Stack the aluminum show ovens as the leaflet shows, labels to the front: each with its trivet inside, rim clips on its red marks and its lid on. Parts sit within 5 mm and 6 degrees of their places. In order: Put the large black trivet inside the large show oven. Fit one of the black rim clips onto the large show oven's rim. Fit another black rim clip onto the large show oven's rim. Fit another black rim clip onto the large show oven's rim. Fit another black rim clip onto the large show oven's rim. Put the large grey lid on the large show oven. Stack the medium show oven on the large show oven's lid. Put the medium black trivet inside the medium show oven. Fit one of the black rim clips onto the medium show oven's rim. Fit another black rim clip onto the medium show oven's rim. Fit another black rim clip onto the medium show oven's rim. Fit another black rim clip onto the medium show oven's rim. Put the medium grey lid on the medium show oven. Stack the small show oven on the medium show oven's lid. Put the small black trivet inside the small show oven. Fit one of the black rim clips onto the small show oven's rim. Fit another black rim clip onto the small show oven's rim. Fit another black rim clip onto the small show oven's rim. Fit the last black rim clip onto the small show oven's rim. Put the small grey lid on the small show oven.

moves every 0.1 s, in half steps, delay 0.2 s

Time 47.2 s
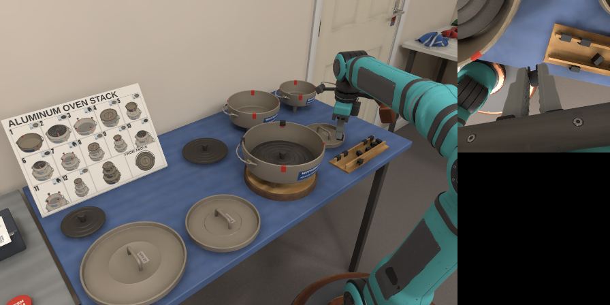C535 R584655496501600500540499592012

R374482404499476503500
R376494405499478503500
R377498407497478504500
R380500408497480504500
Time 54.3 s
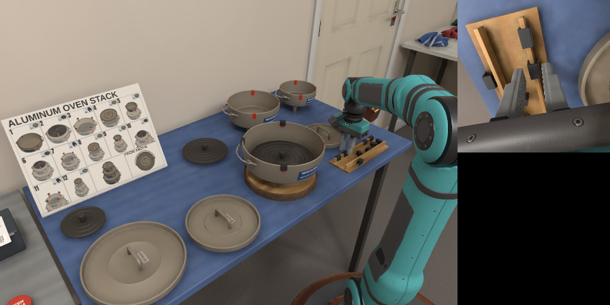C535 R602686518500600500436500577021

hold
hold
R501498497502500499479
hold
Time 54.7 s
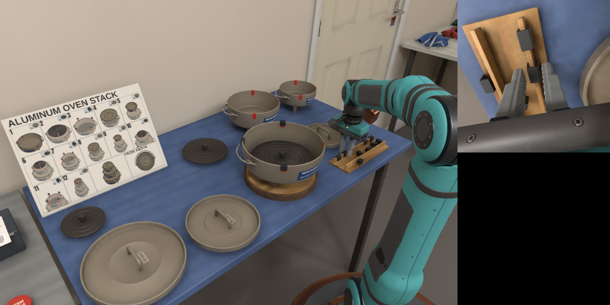C535 R602688518500600500436500577021

hold
hold
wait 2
R501480497
R497458495500496500500
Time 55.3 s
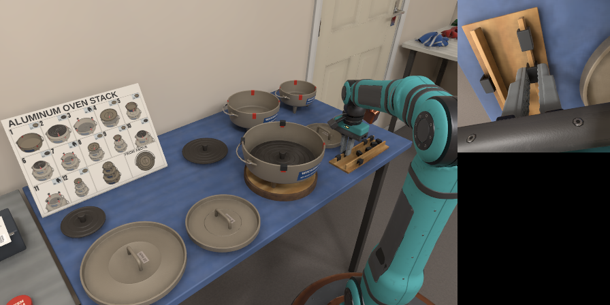C535 R602688518500600500436500577012

R480426479500484500500
R461404459500468500500
R438390435500450500500
R424386420499438503500
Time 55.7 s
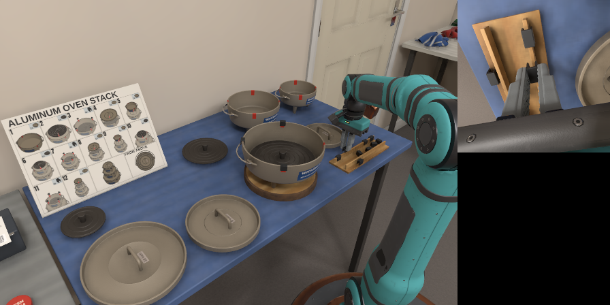C535 R600681517501600500433500574012

R413386412499432503500
R410390406498430501500
R410400406498432501500
R415418411498438501500
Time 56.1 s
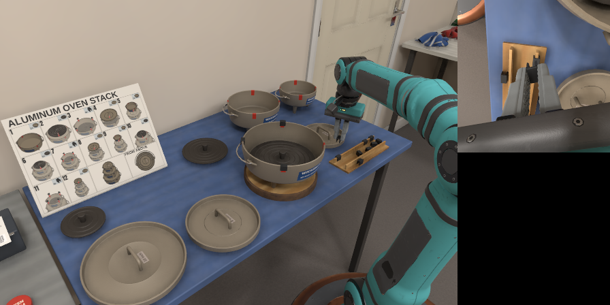C535 R588662504501600501412500547012

R434458430499454503500
R457494454499470503500
R479512477
hold
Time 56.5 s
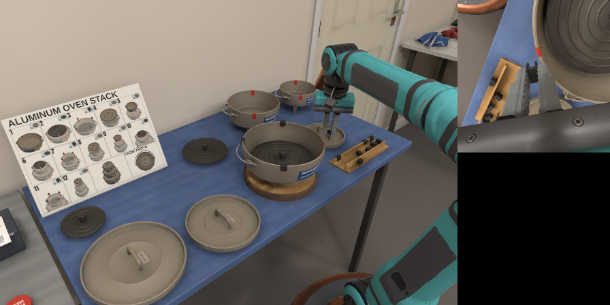C535 R574650490501600501401501515012

hold
hold
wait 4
R503500501
hold
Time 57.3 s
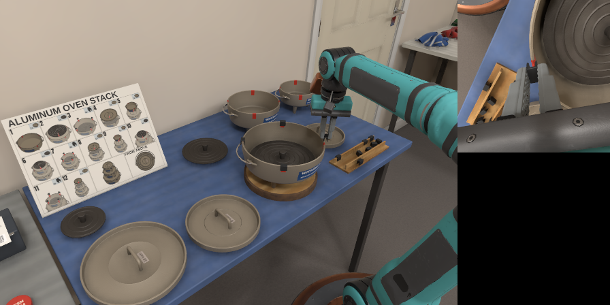C535 R573652488500600500401500511012

hold
R502498499
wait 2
R501512497500498500500
R501524497
R501532497
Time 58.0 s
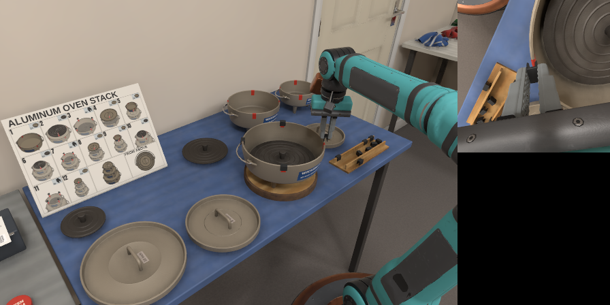C535 R573652488500600500401500511012

R502530499
R502522499
R504516498
hold
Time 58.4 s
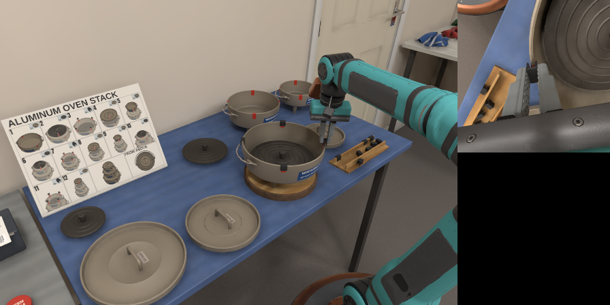C535 R573657488500600500401500510012

R502502499500500500510
R502498499500500500509
R502498499
hold
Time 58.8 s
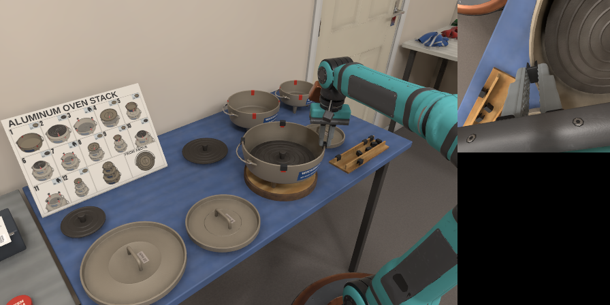C535 R573659488500600500401500510021

hold
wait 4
R501482497
R495464494500498500500
R465456475500494500500
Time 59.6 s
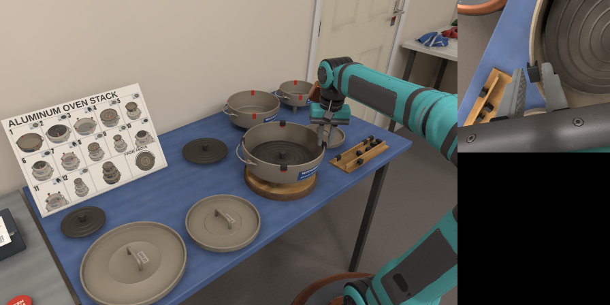C535 R573659488500600500401500510021

R430460454500490500500
R398474435500484500500
R384484424500482500511
R376492419498480501500
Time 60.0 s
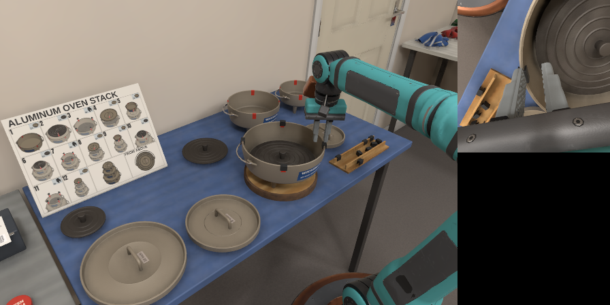C535 R568653485500600500400500508021

R374498418499480503500
R371500417499480503500
R368504416499480503500
R366506415499480503500
